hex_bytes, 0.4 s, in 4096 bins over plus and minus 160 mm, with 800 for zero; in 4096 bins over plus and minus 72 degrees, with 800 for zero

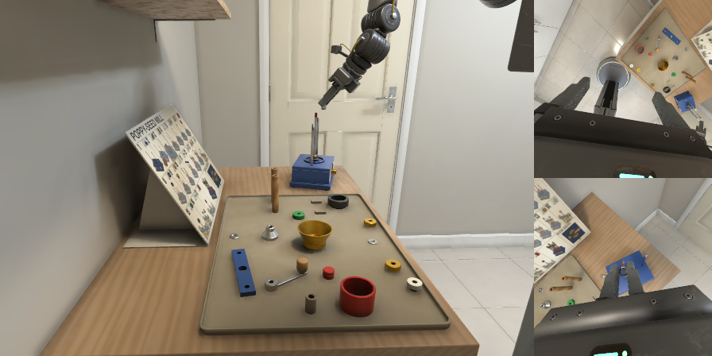R 178 148 1115, -55 77 32, 50 0 86, 15. L 240 -157 423, 0 100 0, -51 0 86, 110. Base. Camera 1275, 0 34 94, 100 1 0

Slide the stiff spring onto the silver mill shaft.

83E7FB849800800800EF9800800800800800800000800800800
